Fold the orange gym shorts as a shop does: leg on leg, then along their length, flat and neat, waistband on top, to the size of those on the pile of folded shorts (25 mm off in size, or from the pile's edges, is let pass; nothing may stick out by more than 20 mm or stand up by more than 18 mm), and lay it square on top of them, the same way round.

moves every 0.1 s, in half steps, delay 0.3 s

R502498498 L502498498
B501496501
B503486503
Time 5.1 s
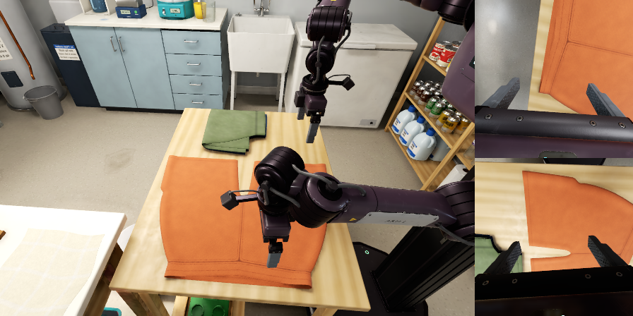C542 R548612409500600500504500400110e577520472 L514627326500600500496500600110e599590318

B507473506
B510461509
B512454511
B512453511
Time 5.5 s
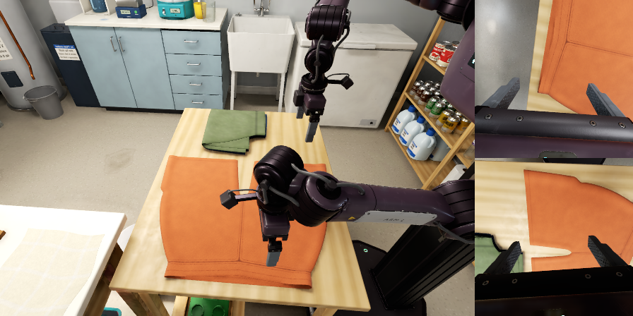C542 R547611411500600500504500400110e576520474 L513627328500600500496500600110e599590321

B511456510
B509463508
B506474506
B503488503
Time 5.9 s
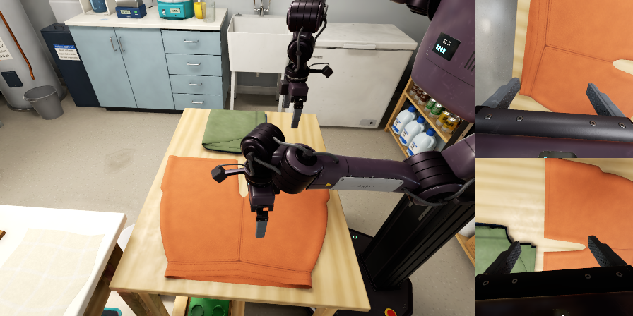C542 R539612429501600499507499400110e567520491 L507627345500600499493501600110e594590338

B504497502
B510498503
B518494505
R494504506 B527490507
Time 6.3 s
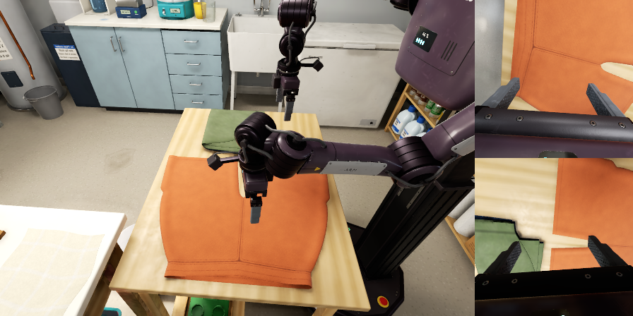C542 R535612437501600499509499400110e561520500 L505627352500600499491501600110e592590349

B535487509
B540486511
B543485512
B543485512
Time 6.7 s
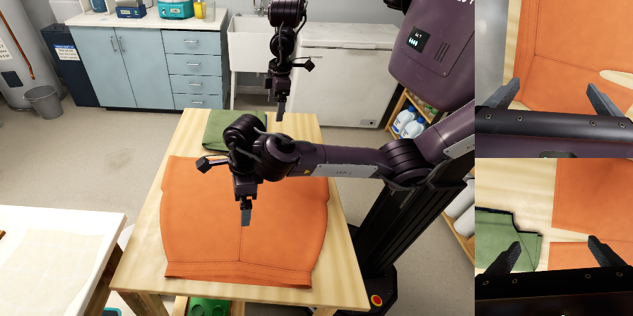C542 R526611436500600500511500401110e552520501 L497627351500600500489500599110e584590349

B542485512
L508498498 B540486512
B536488510
B529490508
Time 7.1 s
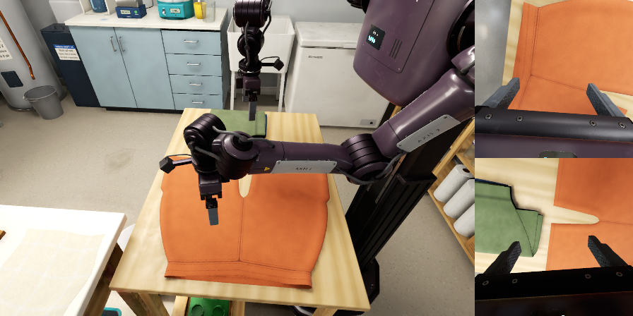C542 R504612437501600500514500401110e529520503 L478628351500600500486500599110e567590352

B521493506
B512495504
hold
hold
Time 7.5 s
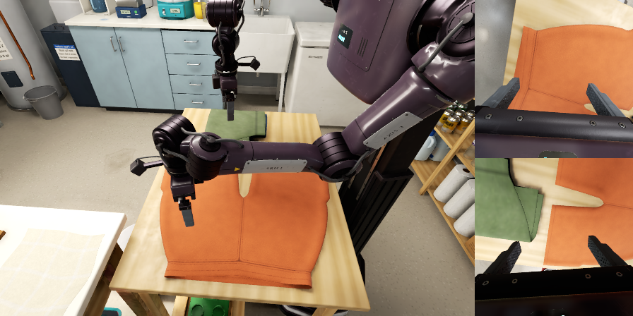C542 R487612437501600500517500402110e510520504 L465628350501600500483500598110e552590354

hold
hold
hold
hold
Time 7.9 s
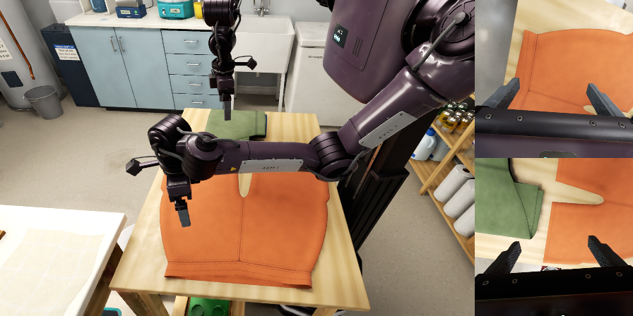C542 R487611437500600500518500402110e506520504 L464627350500600500482500598110e550590355

hold
hold
hold
hold
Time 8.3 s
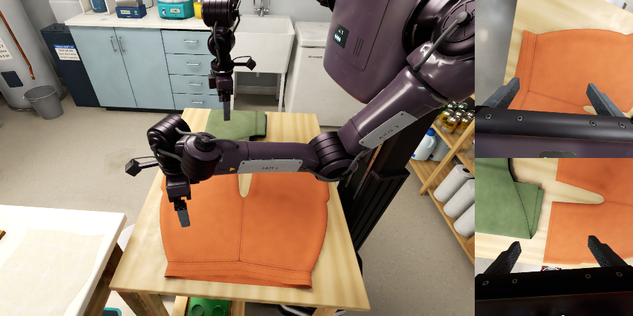C542 R486612437501600500518500402110e506520504 L463628350500600500482500598110e549590354

hold
L496498500500502502500
L490492504498506504500
L484486512496512506500
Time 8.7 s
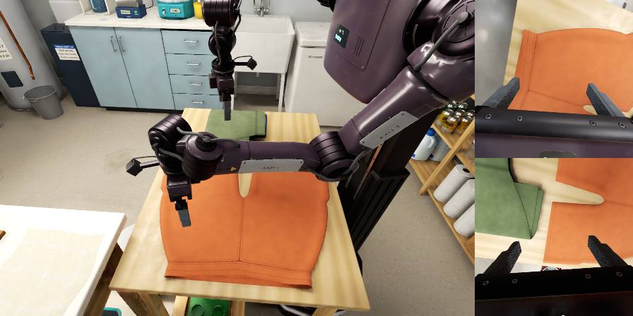C542 R486612437500600500518500402110e506520504 L464627350500600500482500598110e549590355

L474480518496518510500
L466474524494522514500
L458468529492528516500
L454466535488534518500
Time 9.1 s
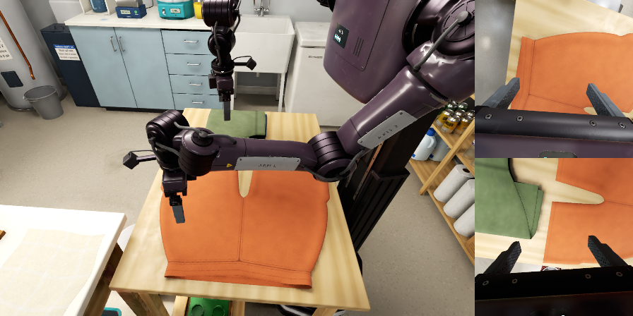C542 R486612437501600500518500402110e506520504 L460626352497600498489502599110e548589354

L451464541486538518500e472484476
L449464547484542520500
L451464551482546522500
L453466553480550520500
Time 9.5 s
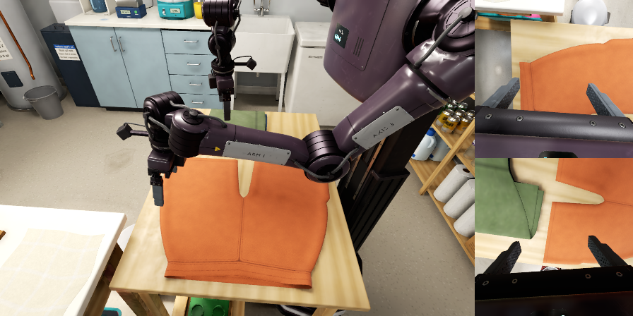C542 R486612437501600500518500402110e506520504 L450619360483598492512510599110e543587351

L457470551476554518500
L461478551472556518500e466468474
L465486546468556516500e468468472
L467494540468556514500
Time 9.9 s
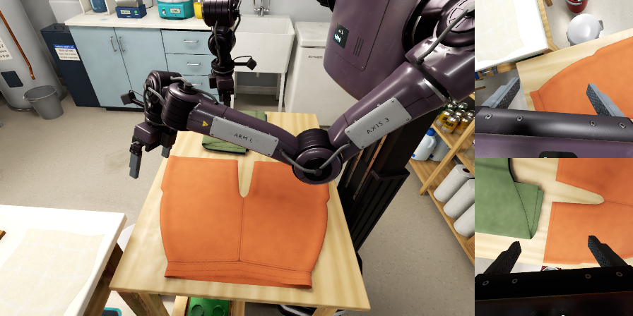C542 R486612437501600500518500402110e506520504 L440612370467594487539525588110e537582346

L472504532466556514500
L476514522466556512500
L478522514470556508500e468452468
L484532508476554502500e468446470
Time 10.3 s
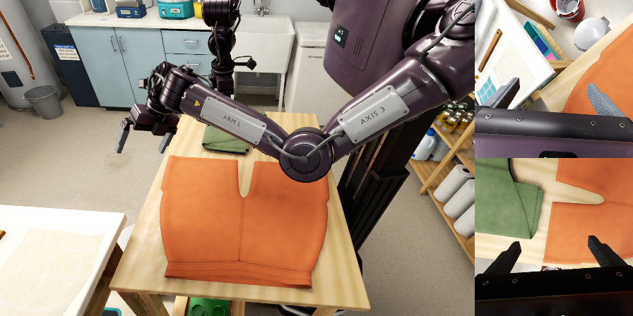C542 R486612437501600500518500402110e506520504 L430610382449584483569552550110e530575340

L492542496482550496500e472444470
L504548480488546490500e476444468
L517552464494538482500e480446468
L529550448498528476500e482448472
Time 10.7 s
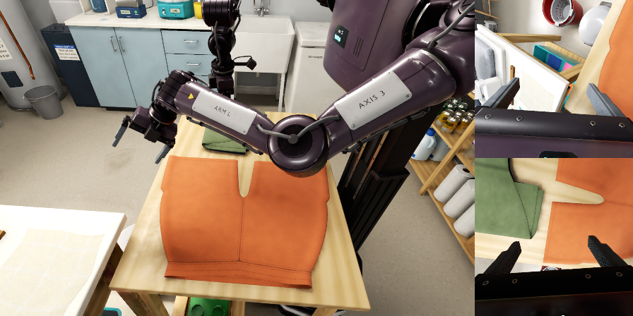C542 R486612437501600500518500402110e506520504 L425616385439579489579562505110e523565333

L537544435498520472500e486448474
L541536421498514468500e488450480
L545528413500508468500e490454482
L547520409500500468500e494458484
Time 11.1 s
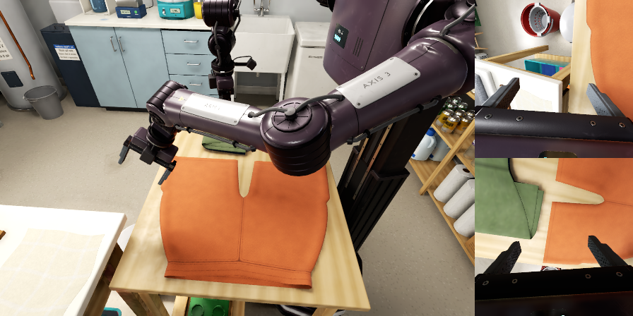C542 R486612437501600500518500402110e506520504 L429628376450586500585549481110e519553325

L549510409500496470500e494462486
L547500411500492472500e494464488
L545494417500490474500e494468492
L541490427500488476500e496472498
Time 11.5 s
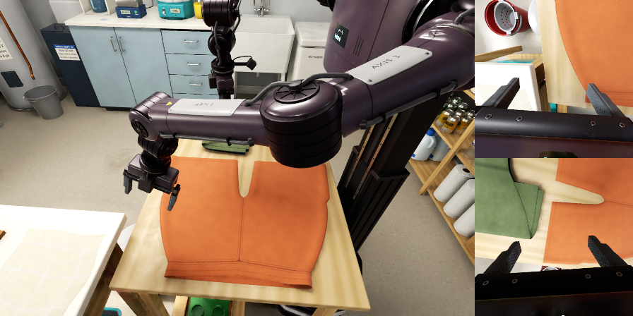C542 R486612437501600500518500402110e506520504 L438634356472596501593528478110e518543319

L537488437500488480500e496476500
L533486446500490484500e498484498
L529488456500492486500e500488502
L522490468500492490500e494490506
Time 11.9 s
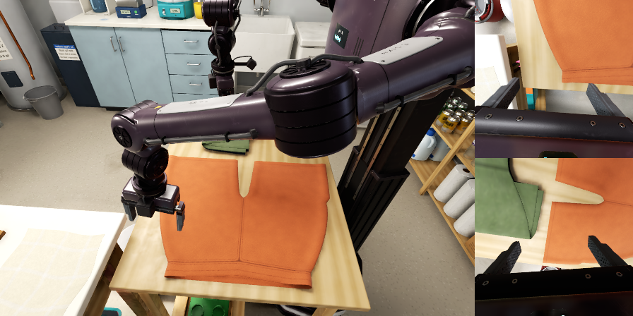C542 R486612437501600500518500402110e506520504 L447633339490600500598510485110e518535314

L514492480500494494500
hold
hold
L504500500
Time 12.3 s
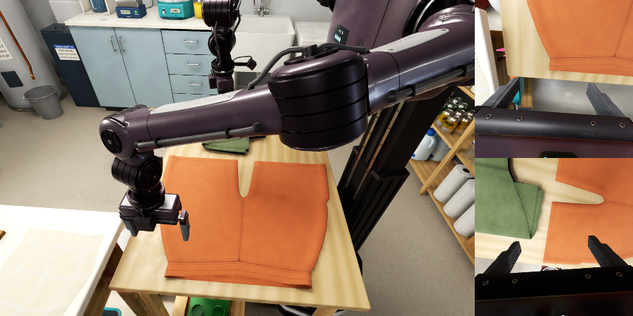C542 R486612437501600500518500402110e506520504 L452631330499600500600501492110e519531312

hold
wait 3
L506496500
L508496500
hold
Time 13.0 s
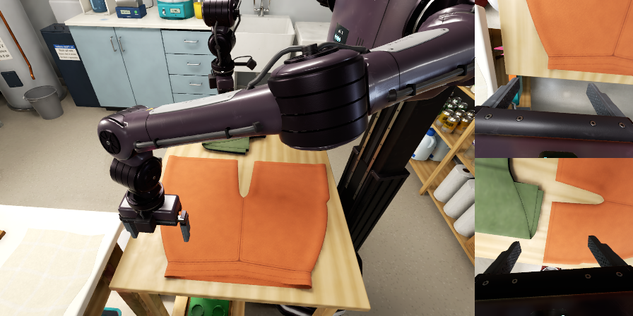C542 R486612437501600500518500402110e506520504 L452631330500600500600500492110e519530312

hold
hold
R494502500500494500497
R486506502500488500494
R480508502500484500500
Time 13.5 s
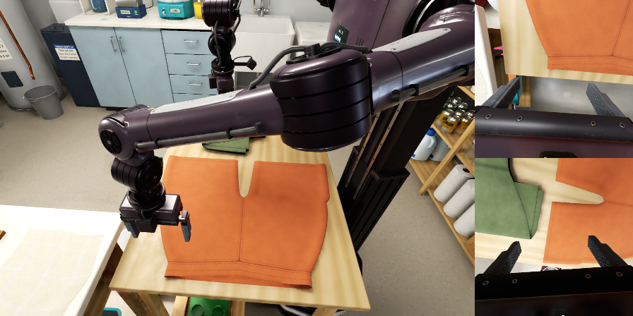C542 R486612437501600500518500402110e506520504 L453630330500600500600500492110e519530311

R474508502500480500489
R470508502500478500500
R468510502500476502494
R466512504500474502500
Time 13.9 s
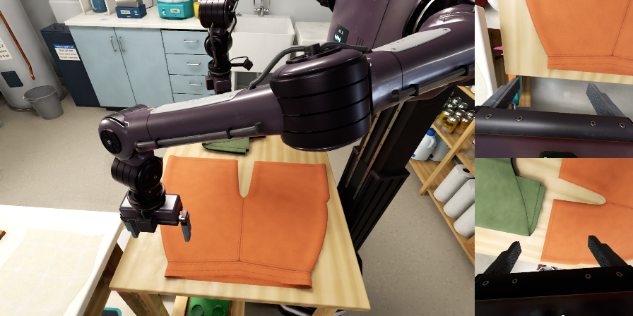C542 R483613437501600500526500403106e505521503 L453630330500600500600500492110e519530311

R464512503500472500494
R462512503500470500500
R458514503500468502494
R456514503500468502500
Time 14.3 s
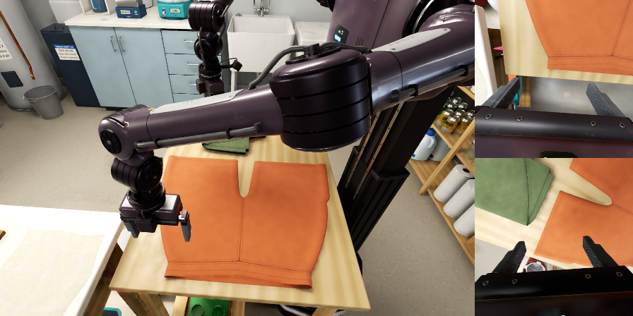C542 R475616438500600500543500410093e504521501 L453630330500600500600500492110e519530311

R456514503500468500493e482494472
R456514503500466500500
R454512501500466502494
R456514503500468502500
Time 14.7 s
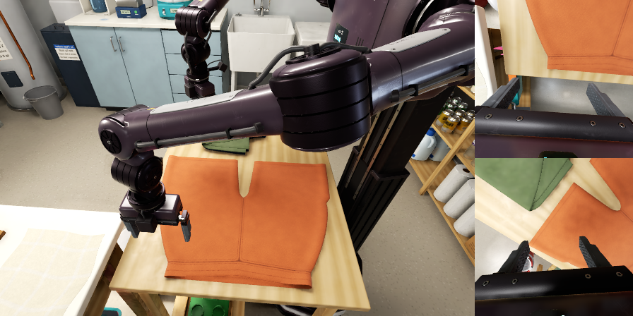C542 R465619438500600500564500423081e501522497 L453630330500600500600500492110e519530311

R456514503500468502494
R456514503502466502500
R458514503500468500494
R460512503500470500500
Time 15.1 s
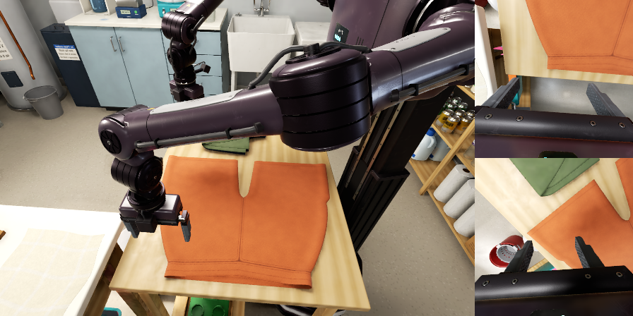C542 R455622439500600500581499441068e498521491 L453630330500600500600500492110e519530311

R462512503500472502496
R464512503500474502500
R468510504500474502496
R470508502500476502500
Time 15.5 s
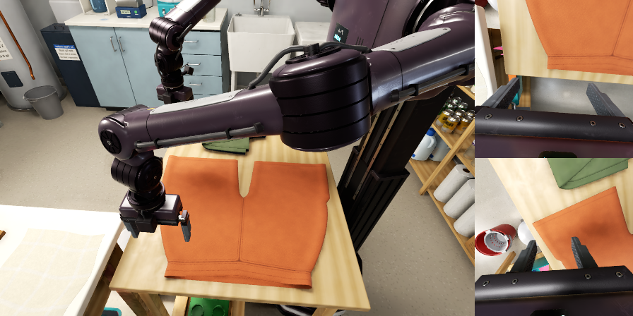C542 R445626440501600500593499463056e495522484 L453630330500600500600500492110e519530311

R476508502500480500497
R480506502500484500500
R484504502500486502500
R492502502
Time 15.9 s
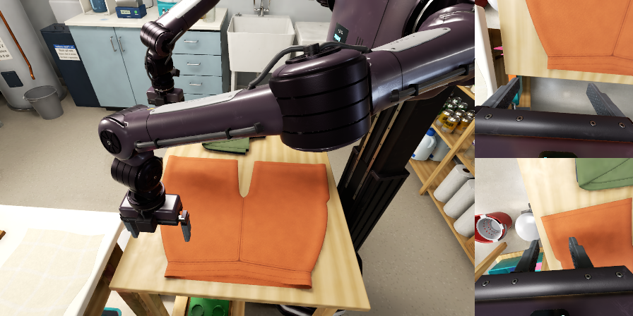C542 R437629441500600500598500483048e493524478 L453630330500600500600500492110e519530311

L504498500
hold
hold
hold
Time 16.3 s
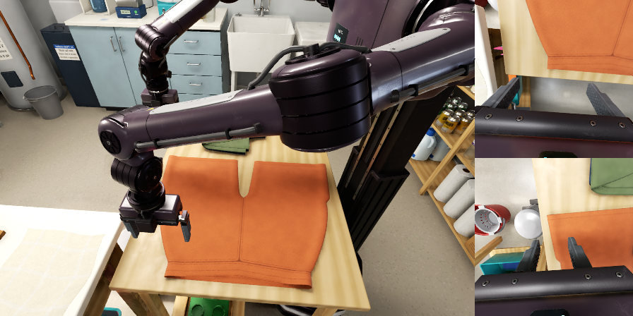C542 R432630441500600500600500493045e492525474 L453630330500600500600500492110e519530311

hold
R504496500
R506496500
hold
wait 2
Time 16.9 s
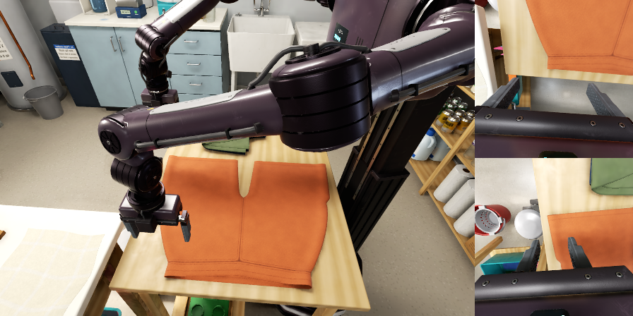C542 R432630441499600500600501492045e492525474 L453630329500600500600500492110e519530311

R504502500 L504502500
R504514500e496516482 L504514500e494520510
R504530500e496532482 L504530500e494536510
R504542500e496546484 L504544498e494546512
R504538500500500500500e496544484 L502538500e494540512
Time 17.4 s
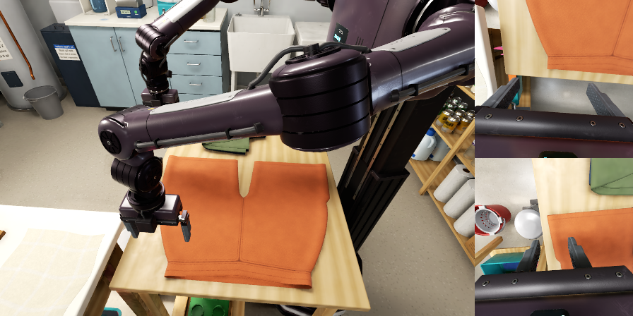C542 R433630441499600500600501492045e492525474 L453630330500600500600500492110e519530311

R504532500e496538486 L502532500e494536512
R502526500e498536488 L504528500e496534510
R504526500e498536488 L504526500e496534508
R504532500e498542488 L504532500e496540508
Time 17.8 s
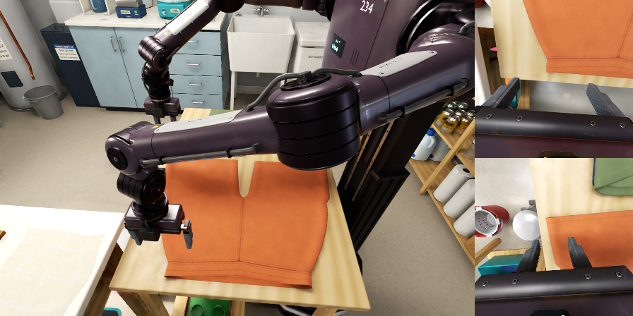C542 R433639441500600500600500492045e492532473 L453639329500600500600500492110e519538312

R504538500e498546488 L504536500e496544510
R504534500e498542488 L504534500e496540510
R502522500e498532490 L502522500e496530508
Re498520492 L504508500e496520506
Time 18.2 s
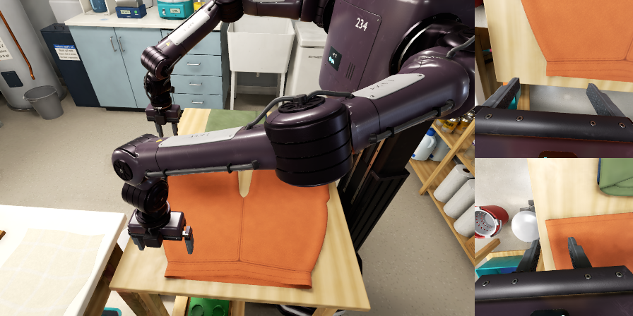C542 R433646441500600500600500492045e492539473 L453646329500600500600500492110e519545312

hold
hold
hold
hold
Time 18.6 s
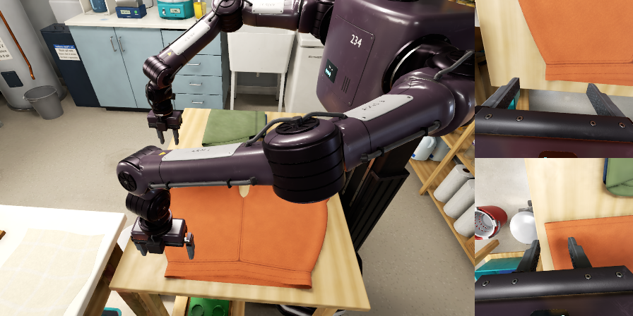C542 R433651441500600500600500492045e492545474 L453652329500600500600500492110e519551311

R502508500 L502508500500500500492
R502516500500500500497 L502516500500500500479
R502524498 L504522500
R500528498 L502526500500500500463
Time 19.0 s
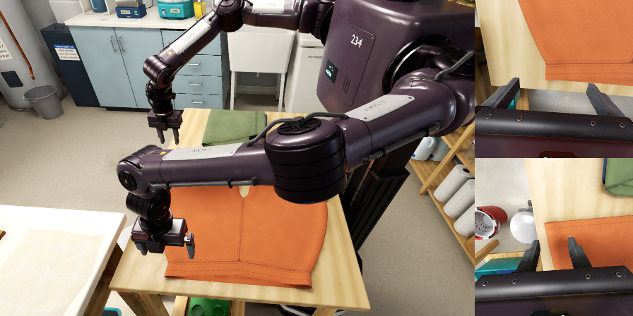C542 R433651441500600500600500492045e492545474 L453651329500600500600500492110e519551311

R500532498 L502530500
R498534498500500500494 L502532500500500500471
R498534498 L502532500
R500532500 L504532500500500502485
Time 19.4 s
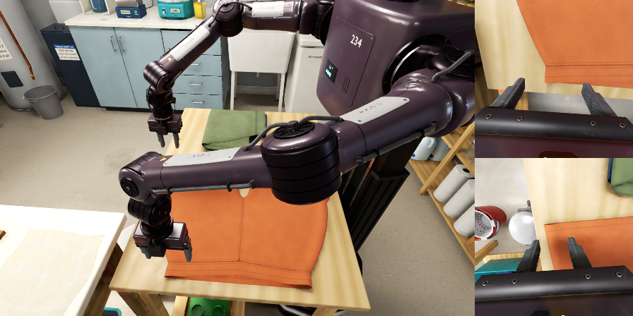C542 R432655441500600500600500492045e491549471 L453656329500600500600500492093e518554313

R500532498 L504530500
R500528498502500500500 L504528498500500500492
R500524498 L502522500500500500500
R502518498500500500497 L504516502
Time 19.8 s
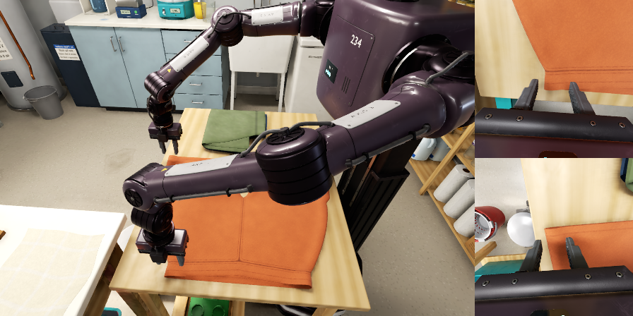C542 R431664440500600500600500492038e491555467 L452664330500600500600500492044e518559316

R504508500 L504508500
hold
hold
hold
